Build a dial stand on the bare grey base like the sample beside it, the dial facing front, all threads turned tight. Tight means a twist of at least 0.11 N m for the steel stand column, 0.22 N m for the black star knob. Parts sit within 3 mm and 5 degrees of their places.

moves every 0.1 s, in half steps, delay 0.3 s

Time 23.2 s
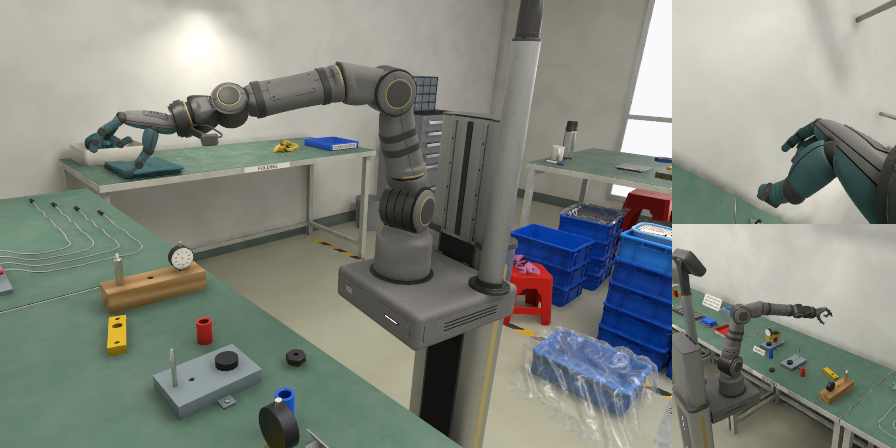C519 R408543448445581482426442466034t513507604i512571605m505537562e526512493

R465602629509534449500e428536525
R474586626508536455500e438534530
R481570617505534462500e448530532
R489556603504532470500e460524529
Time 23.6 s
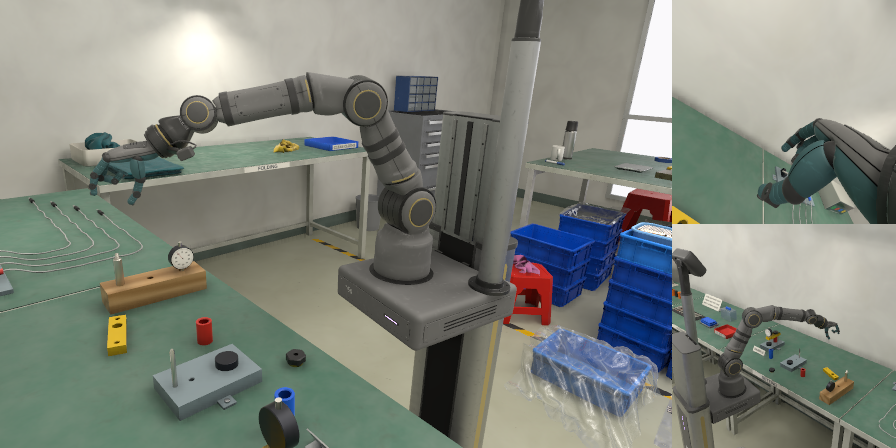C519 R400562463472596492409471471034t513507604i512571605m505537562e513517493

R493542584503526478500e471520524
R496530560502520484500e479514520
R497516536
hold
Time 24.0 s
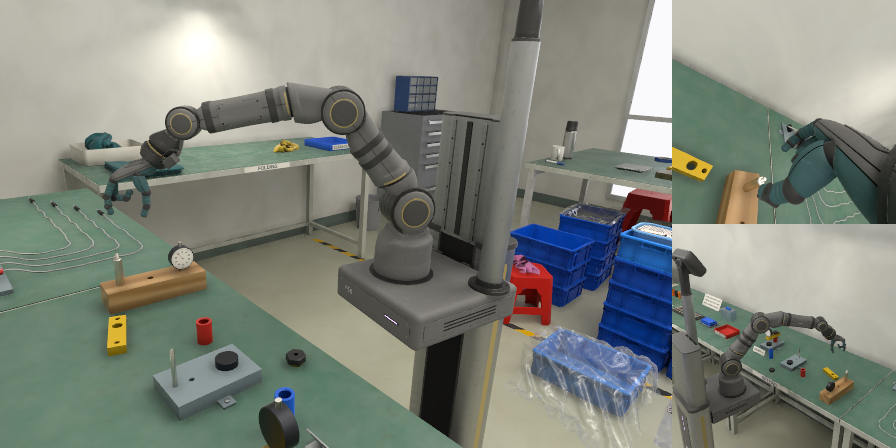C519 R397575482493600498401493488034t513507604i512571605m505537562e504522497

hold
hold
R500500500
hold
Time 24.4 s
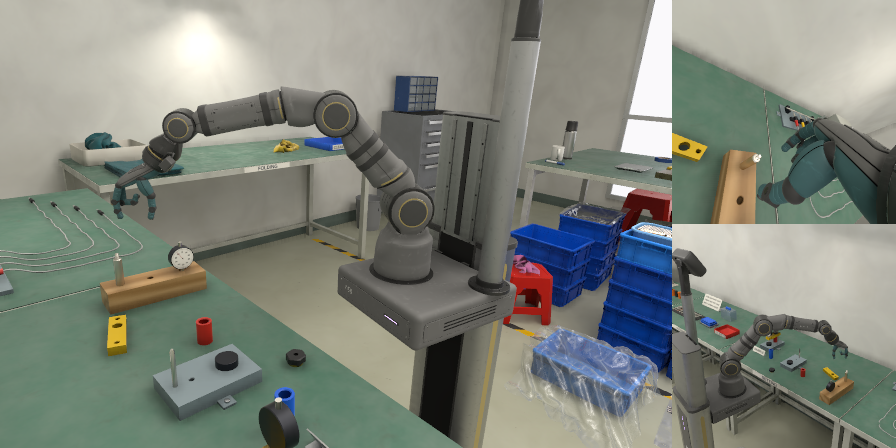C519 R397579489500600499400500497034t513507604i512571605m505537562e501524500

R498502500
R484516498
R466536498502502500500
R450556496
R444566495
R446566495
R454558496500500500500
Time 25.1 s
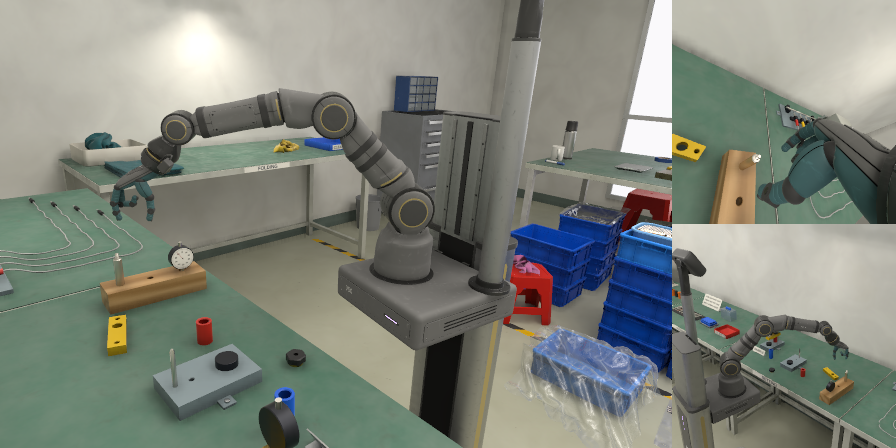C519 R396581489500600500400500497034t513508604i512571605m505537562e499525500

R468540496
R482522498
hold
hold
